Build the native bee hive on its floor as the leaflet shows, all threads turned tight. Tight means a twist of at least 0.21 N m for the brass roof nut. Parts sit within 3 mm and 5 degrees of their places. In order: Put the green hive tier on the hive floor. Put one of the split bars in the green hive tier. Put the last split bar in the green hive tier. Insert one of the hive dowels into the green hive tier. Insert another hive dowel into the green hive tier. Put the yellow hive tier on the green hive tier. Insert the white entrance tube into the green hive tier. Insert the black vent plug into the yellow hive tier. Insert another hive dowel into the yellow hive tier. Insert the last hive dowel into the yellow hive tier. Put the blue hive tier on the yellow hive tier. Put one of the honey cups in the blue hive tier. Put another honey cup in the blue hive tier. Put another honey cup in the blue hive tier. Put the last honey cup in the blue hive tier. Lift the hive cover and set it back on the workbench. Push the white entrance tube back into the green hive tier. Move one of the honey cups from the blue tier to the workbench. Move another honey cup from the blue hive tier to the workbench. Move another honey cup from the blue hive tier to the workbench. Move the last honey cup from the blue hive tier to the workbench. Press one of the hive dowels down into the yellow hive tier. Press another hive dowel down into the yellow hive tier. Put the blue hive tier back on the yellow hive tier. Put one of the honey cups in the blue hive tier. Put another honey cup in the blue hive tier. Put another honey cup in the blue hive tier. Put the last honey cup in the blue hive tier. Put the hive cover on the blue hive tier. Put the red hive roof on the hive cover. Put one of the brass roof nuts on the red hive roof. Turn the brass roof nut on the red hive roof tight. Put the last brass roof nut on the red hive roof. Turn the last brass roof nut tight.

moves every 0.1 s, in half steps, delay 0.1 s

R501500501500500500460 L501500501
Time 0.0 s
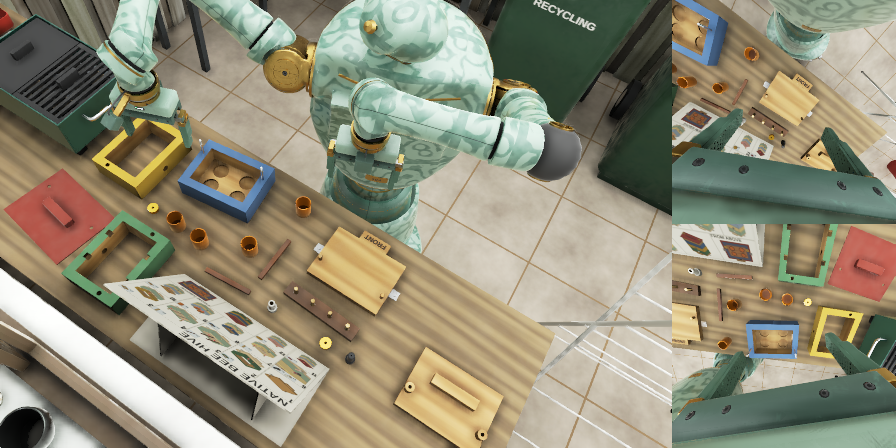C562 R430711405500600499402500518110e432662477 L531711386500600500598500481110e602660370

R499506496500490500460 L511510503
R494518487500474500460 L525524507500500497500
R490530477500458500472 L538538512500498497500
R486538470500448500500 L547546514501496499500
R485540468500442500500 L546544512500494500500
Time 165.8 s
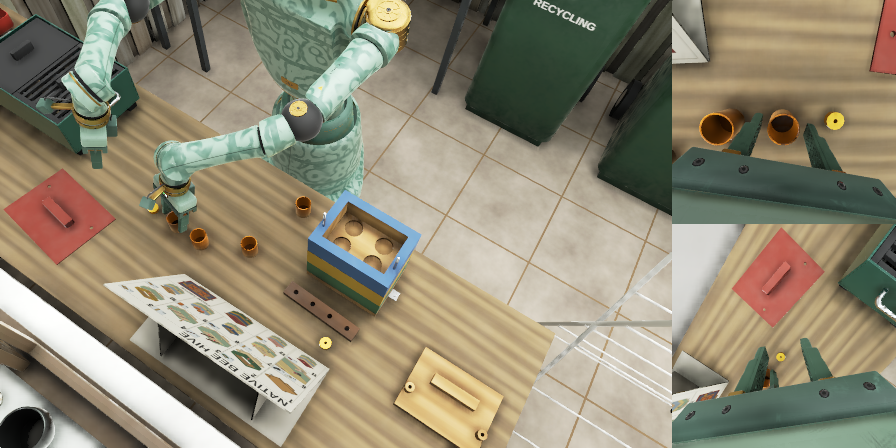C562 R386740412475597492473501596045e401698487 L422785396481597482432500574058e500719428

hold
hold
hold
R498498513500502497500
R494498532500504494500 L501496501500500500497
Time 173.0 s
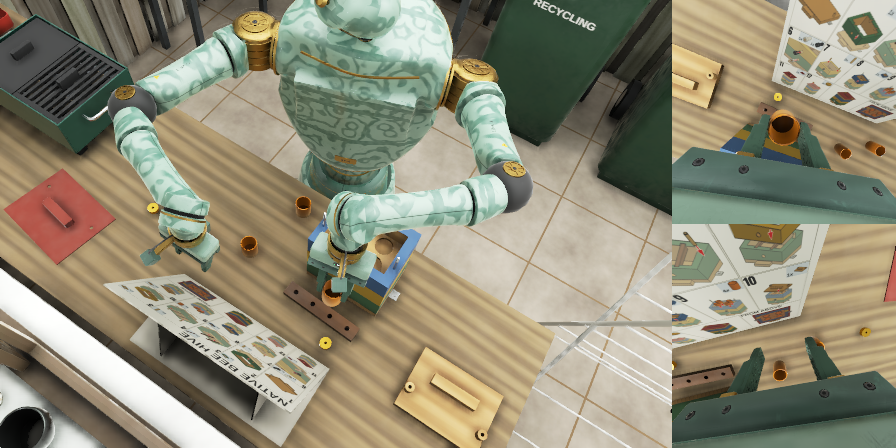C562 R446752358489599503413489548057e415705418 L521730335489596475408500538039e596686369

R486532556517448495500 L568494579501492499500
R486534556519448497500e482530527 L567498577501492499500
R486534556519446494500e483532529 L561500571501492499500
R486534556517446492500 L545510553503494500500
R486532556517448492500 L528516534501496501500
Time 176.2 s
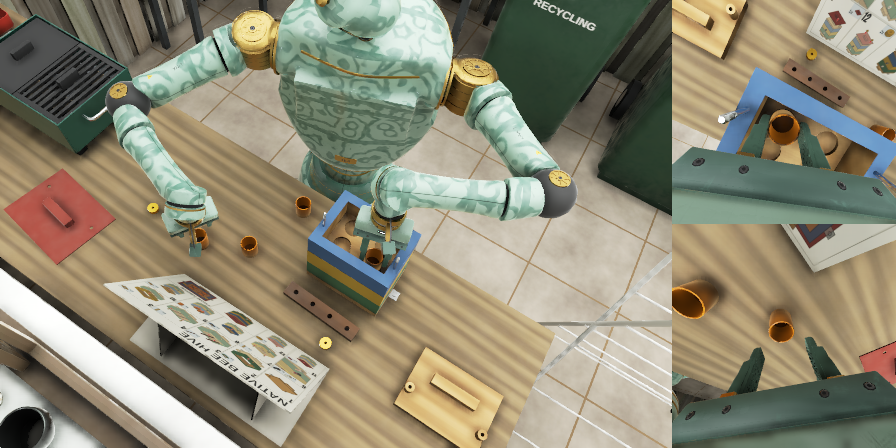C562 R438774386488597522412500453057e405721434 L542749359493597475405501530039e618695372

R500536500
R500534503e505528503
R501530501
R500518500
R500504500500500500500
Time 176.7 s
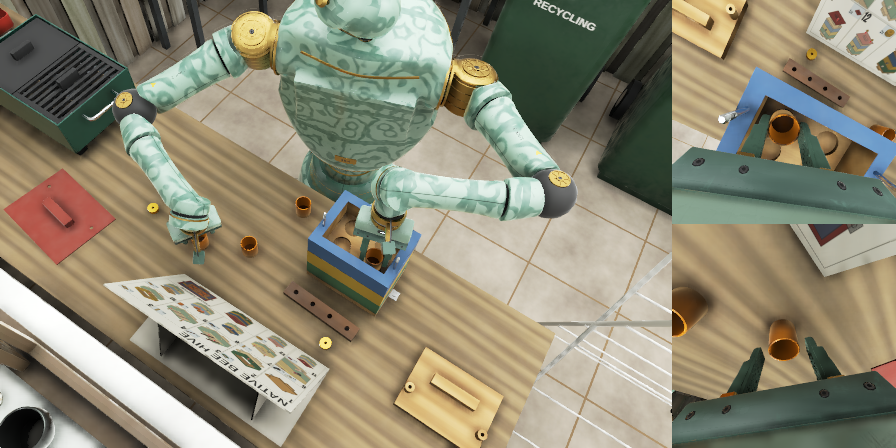C562 R438784386488597522411500454057e407728435 L542749359493597475405501530039e618695372

hold
hold
R501500501500500500479 L500502500500500500508
hold
hold
hold
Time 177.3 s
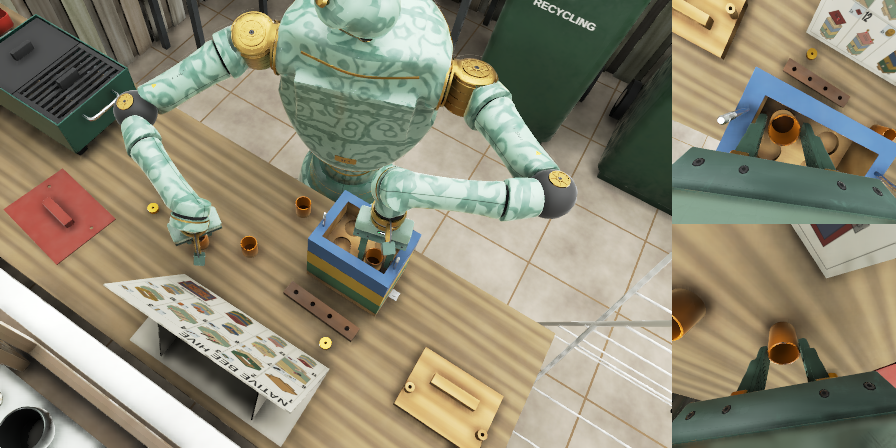C562 R439785386488597522411500454039e407728435 L542749359493597475405501530047e618695372

L499494501
R500496500 L500478500
R500490500 L501460501
R502466496500496500500 L503448503
R508442490499490499500 L508446506500498500500
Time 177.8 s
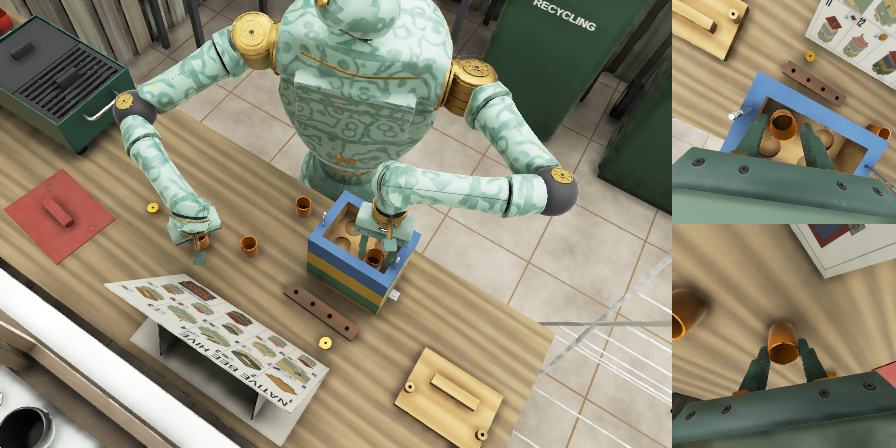C562 R438784386488597522411500454039e407728435 L542744359493597475405501530047e618693372

R518422473497478497500 L536446519503492500500
R532414458499466496500 L566448535504484499500
R540410448497460497500 L592454536506478500500
R540412445496458496500 L601462525507474502500
R538412447497456494500e528438453 L606480504510470502500
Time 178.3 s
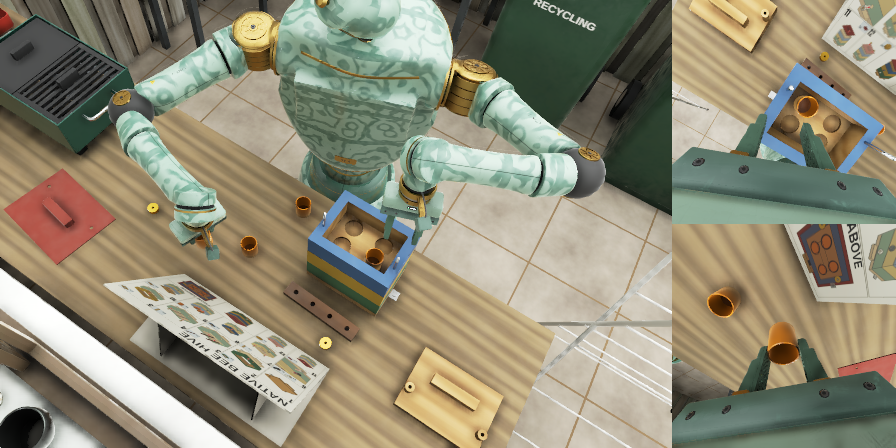C562 R445763376486598517426501433039e409718426 L557731365495597477402499518047e629686379

R538412447497456494500e531430456 L603498480513468502500
R540412445496458496500e535428458 L587524454511472503500
R540414445496458496500e540434458 L566542438511476503500
R541416444496456498500e546436461 L544544439507480502500
R548420449496454498500e551436464 L529534452504486502500
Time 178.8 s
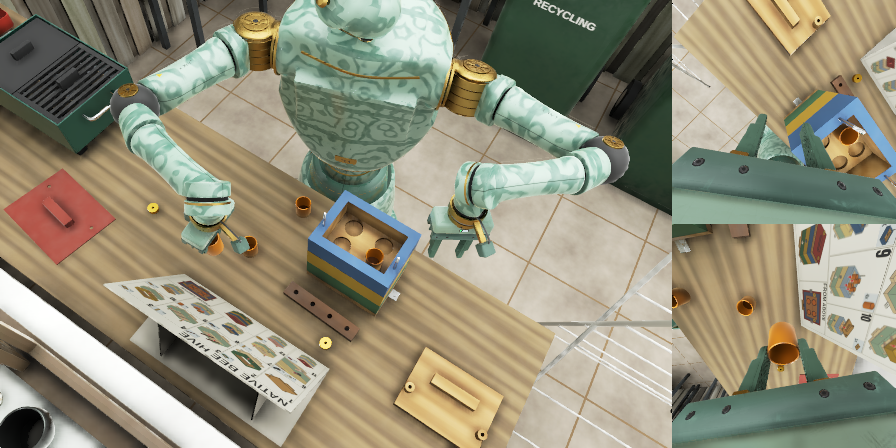C562 R455740362485599509458502409039e418701414 L578735355496599486400495494047e646692390

R569440457496454498500e557454462 L514520474
R588464466496454501500e563478459 L506508492500498500500
R602486473496454501500e568502455
R606494480496454501500e569502460
R607500484499456501500e571496466
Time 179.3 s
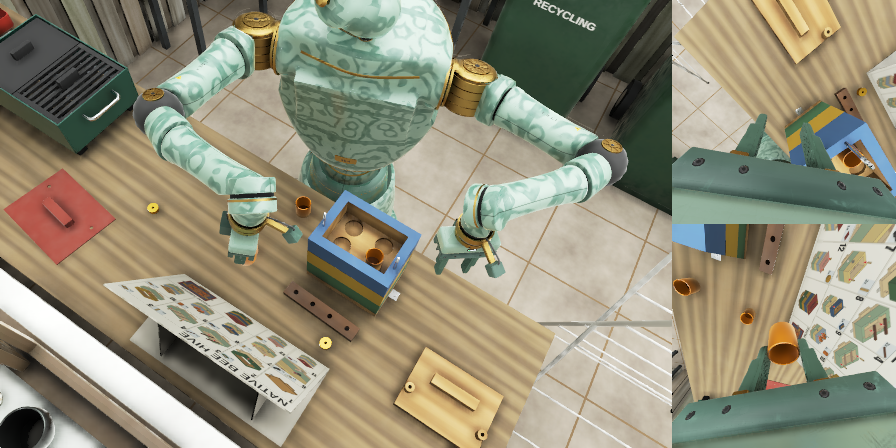C562 R477729352483599499499499400039e434691404 L581738350496599487401495489047e647694391

R607498487497456503500e574498469
R603500510497456503500e564502475
R596500535497456505500e549504483
R592498552497456505500
R590498559497458505500
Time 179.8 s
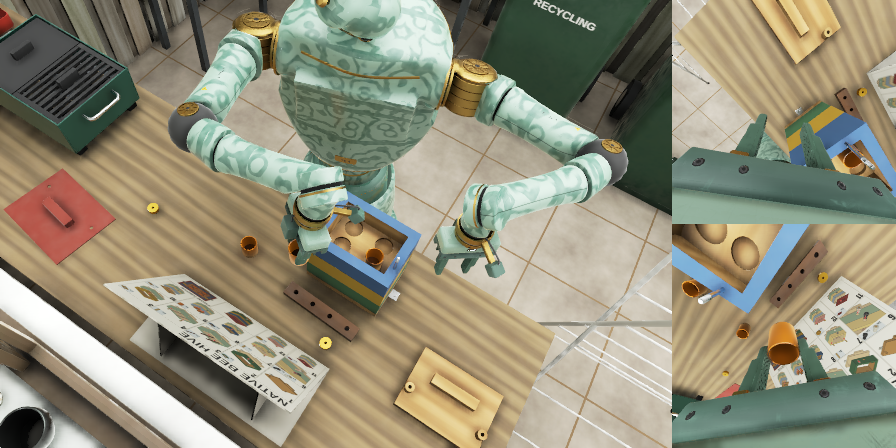C562 R503729355481598490538498408039e451691396 L581738350496599487401495489047e647694391

R588498558500458506500
R582500555500460506500
R562508542498470504500
R538516528499482501500
R518516514500492500500
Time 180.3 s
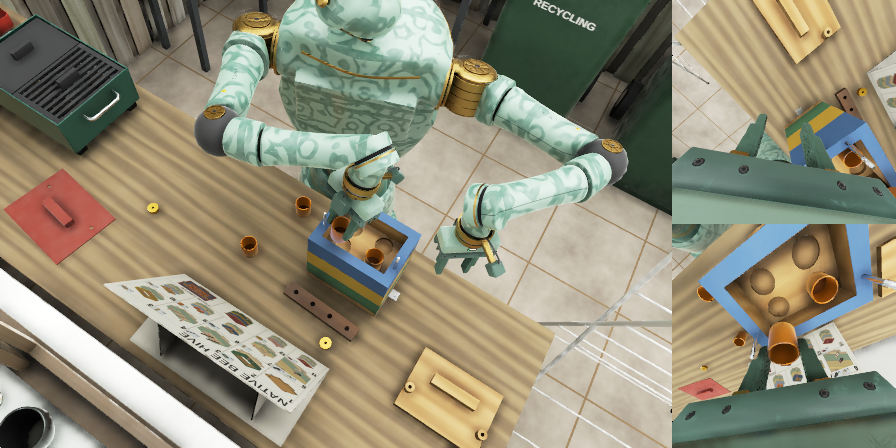C562 R523730368481596482566499425039e464689394 L581738350496599487401495489047e647694391

R508508506
hold
hold
hold
R499504501
R500510503501500501500
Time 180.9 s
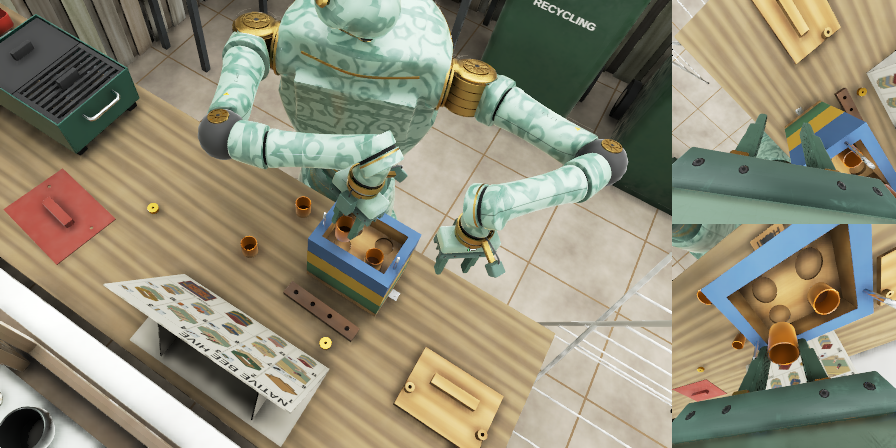C562 R524732369481596482568499426039e465691394 L581738350496599487401495489047e647694391

R498526504
R500540503e497540494
R499548501
R500548500
R500538503
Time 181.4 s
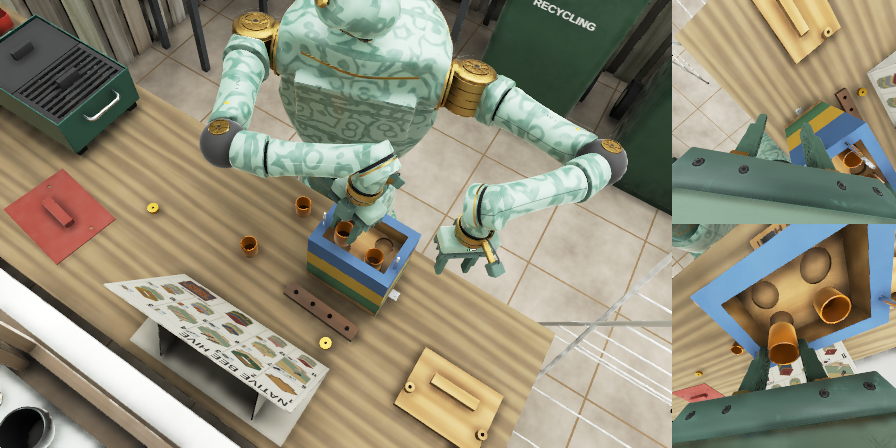C562 R524740369481596482568500426039e465698393 L581738350496599487401495489047e647694390

R500526503
R500520503
R500518500
R500514500
R500508500
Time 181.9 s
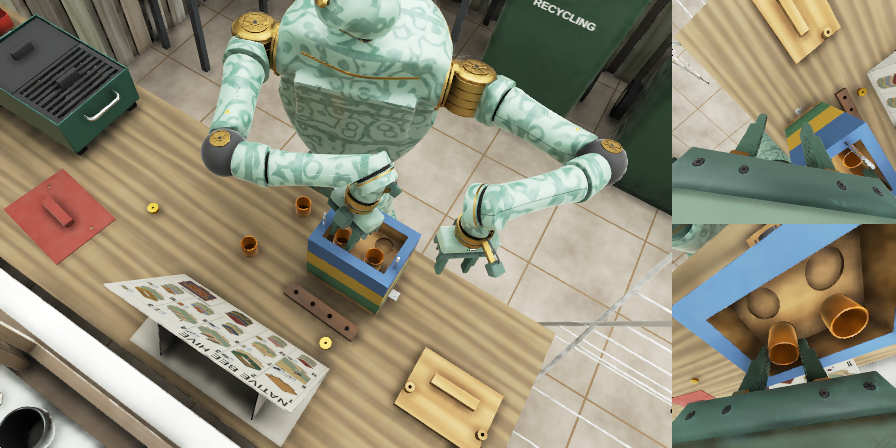C562 R524748369480596482568500426039e465704392 L581738350496599487401495489047e647694390

hold
hold
R500502503500500500508
hold
hold
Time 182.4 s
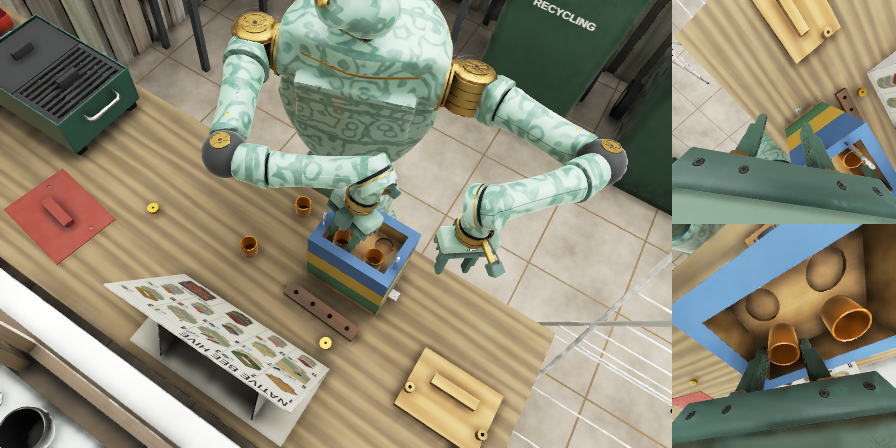C562 R524749369481596482568500426047e465705392 L581738350496599487401495489047e647694390

hold
R500496500
R500478500
R500460500 L497496503500500500511
R498448504 L478484517500508500500
R495448512500502497511e496462504 L456470534501516499500
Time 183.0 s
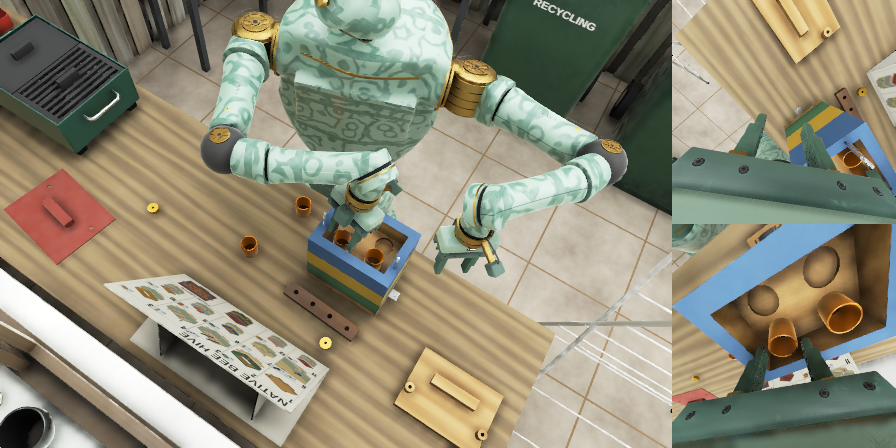C562 R524744369481596482568500426047e465701392 L580738351496599487401495490058e646694390

R481456544500510494500 L434464552502524496500
R468466578502518493500 L419468562502528496500
R457470598503524492500 L411480569502530496500
R452472602502526490500 L411490569503530497500
R438476593503526489500e422464533 L410496570503530497500
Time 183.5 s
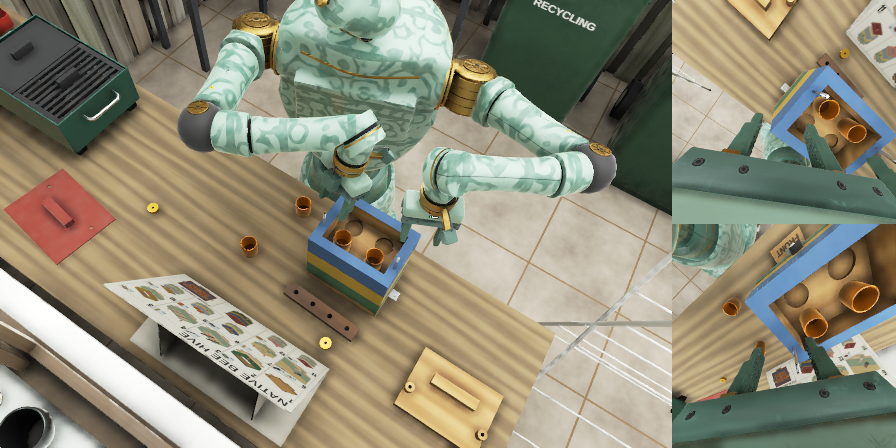C562 R517734385484598485557497418058e456689396 L561731365497599489401498513058e636688383

R419482578505528490500e409482539 L410498570503530497500
R402494553505528490500 L408500572503530497500
R394508531505528490500 L409500569503530497500
R401536506506528492500 L410500570503530497500
R413560484506530492500 L410498570504530499500
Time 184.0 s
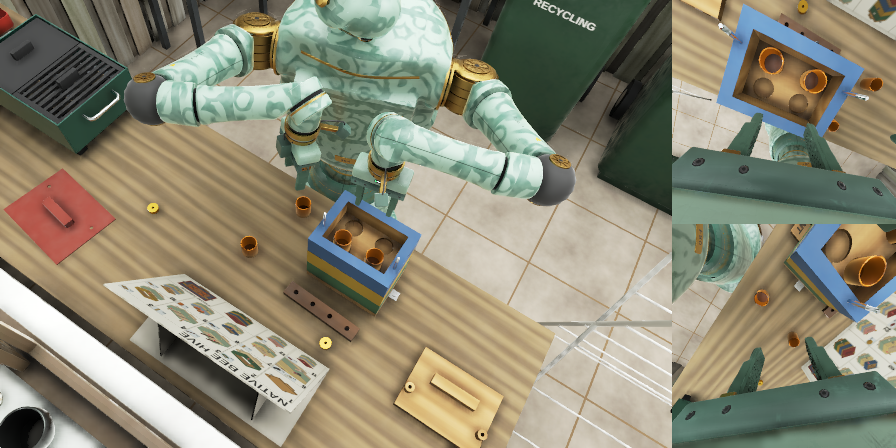C562 R495733400491599490535494407058e431685407 L538731383498600492408501539058e612684372

R431580465507528493500 L411500569504530499500
R443590457505526493500e456594532 L411504569504530499500
R450594456503526495500e467594529 L414518566503530497500
R451594455503526495500 L420538561503532497500
R453592454503524495500 L437566549504534499500
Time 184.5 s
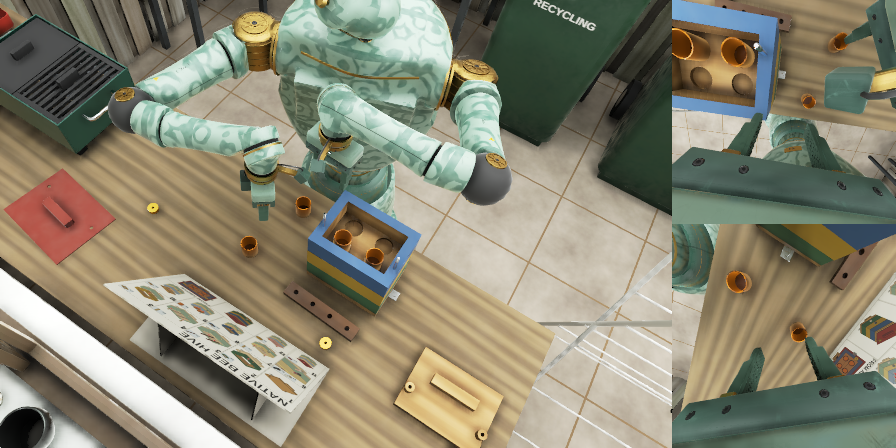C562 R478754390496600497511497401058e415706418 L515733401500600495422503562058e583683370

R456588457503522495500 L454590536504534502500
R469574469502516496500 L468602524504532502500
R481556482500510497500 L473606521503530500500
R493534493 L476606521503528500500
R497516497 L478602520503526500500
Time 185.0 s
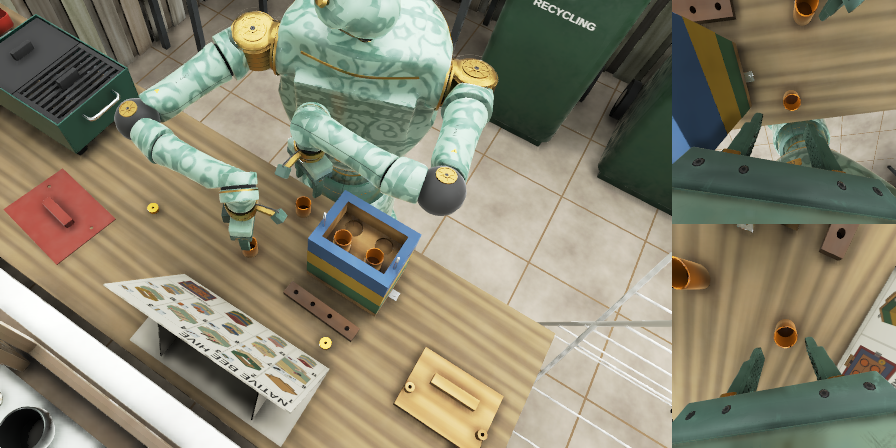C562 R470773382500600500496500400058e412722424 L505758409500600498443502582058e567695371

L485582513503520500500
L493558507500510500500
L499532501499504501500
R501500501500502500500 L501516501
L500506500
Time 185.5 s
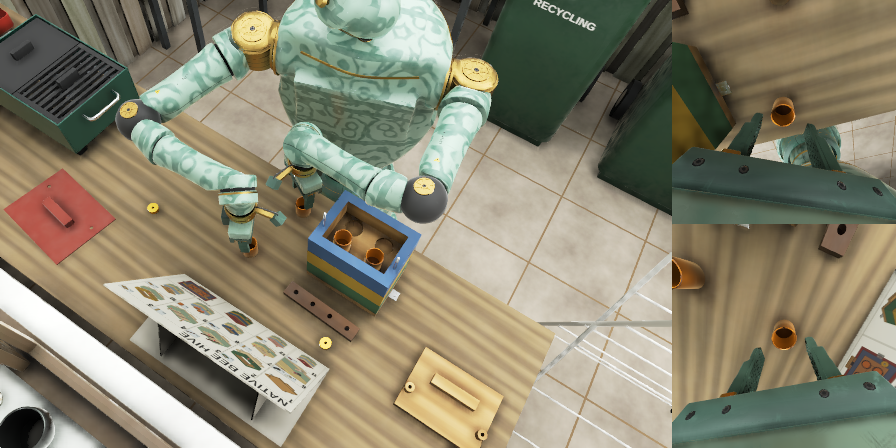C562 R470774381500600500496500400058e412723424 L502774411500600499454501589058e561706372

R500500500500500500500
hold
L501498501
L501502501
L503516500501500499500
L504530502
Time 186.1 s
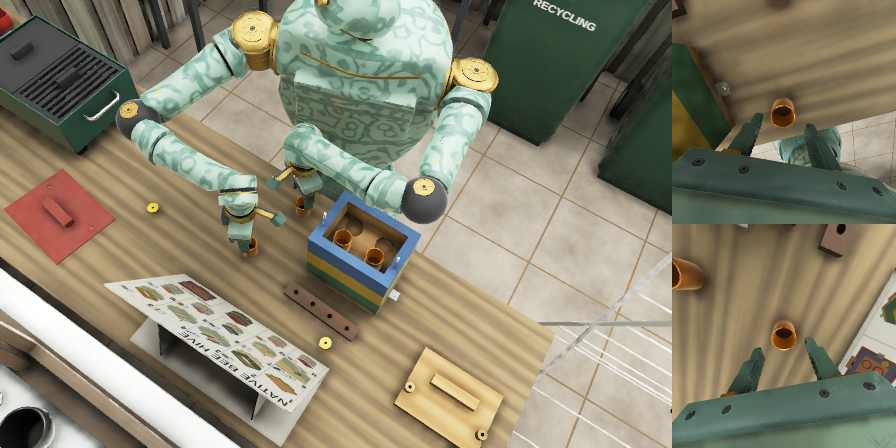C562 R470774381500600500496500400058e412723424 L502775411500600499453501589058e561706372

L504536502
L501536501
L501534501
L501530501
L501518501
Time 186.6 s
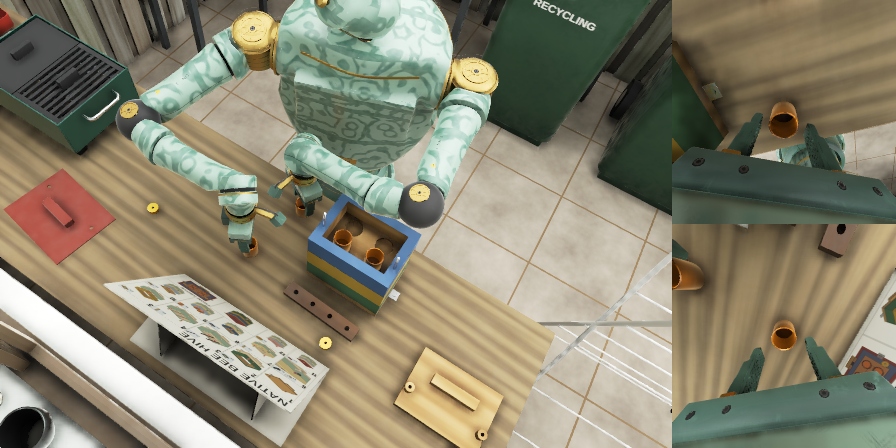C562 R470774381500600500496500400058e412723424 L502784411500600500453500588058e561712373

L500506500
hold
hold
L501498501500500500479
hold
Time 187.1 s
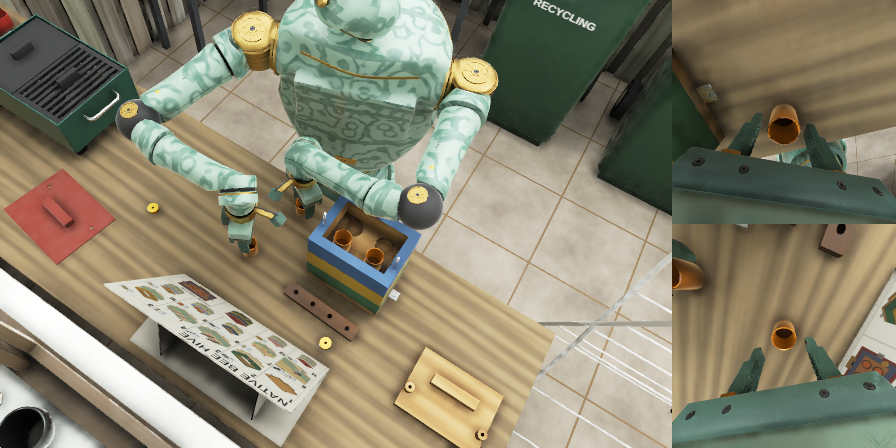C562 R470774381500600500496500400058e412723424 L502786411500600500453500589058e561713373

hold
L500500500
hold
L500498500500500500497
L500492500
L501464499500498500500
L504434499500492500500
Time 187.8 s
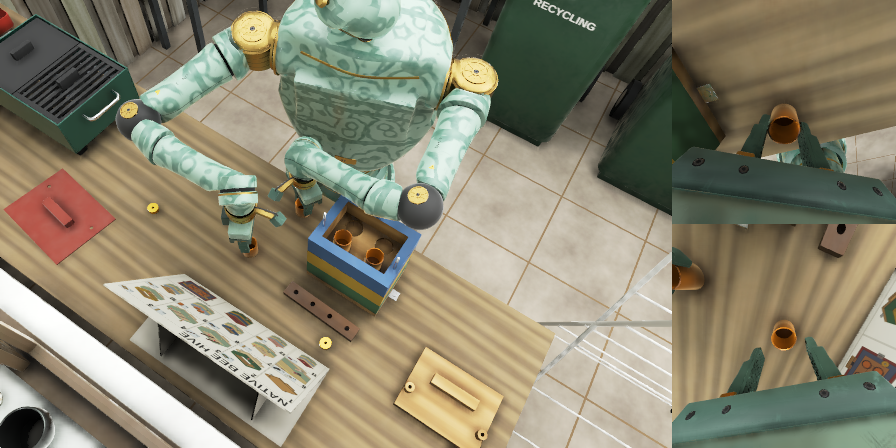C562 R470774381500600500496500400058e412723424 L502785411500600500453500588039e561713373

L507408496500484500500
L509396492500474500500
L512390489500470500500
L512390489500468500500
L513388488500466500500e521446500
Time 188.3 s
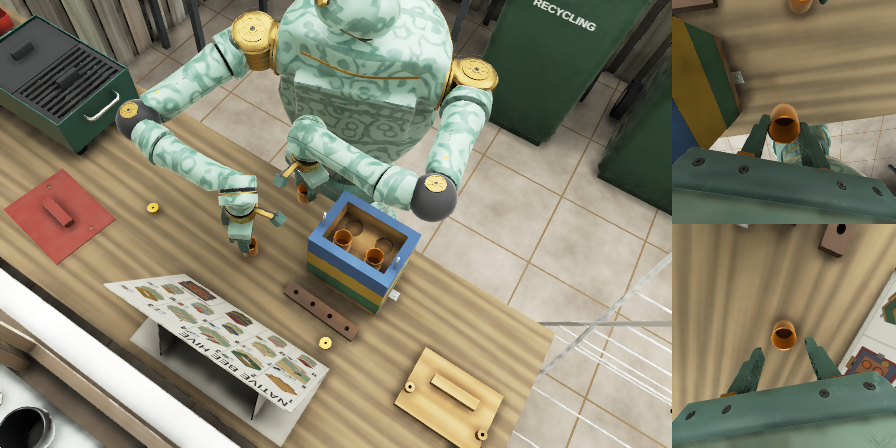C562 R470774381500600500496500400058e412723424 L504762410500600500440500580039e565700371

L516390485501466499500
L528398475501464499500
L542408463499460499500
L561432448499460499500
L574456436500462500500
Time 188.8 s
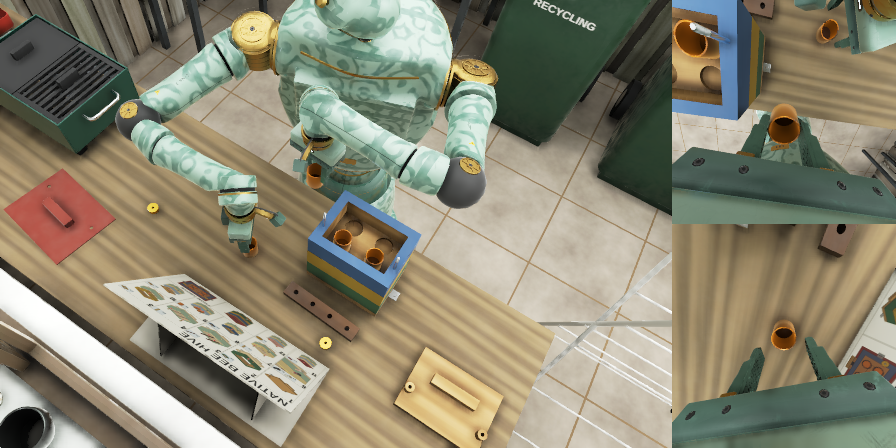C562 R470774381500600500496500400058e412723424 L511735404500600500418500557039e575686371

L582480429501464499500
L585494427501466499500
L585500427499466499500
L586500425499466499500
L585500427499468499500
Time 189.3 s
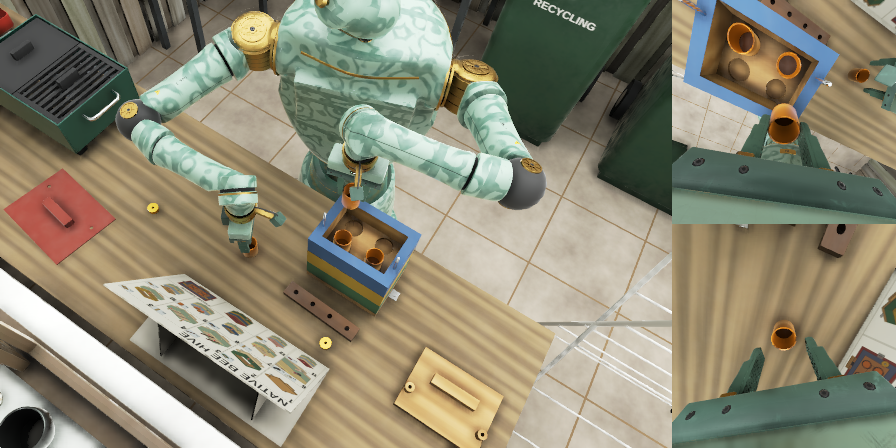C562 R470774381500600500496500400058e412723424 L531730386499600500404499528039e601684370

L580504431499470499500
L559512449499478499500
L539518468499486499500
L518516484
L509510492500496500500
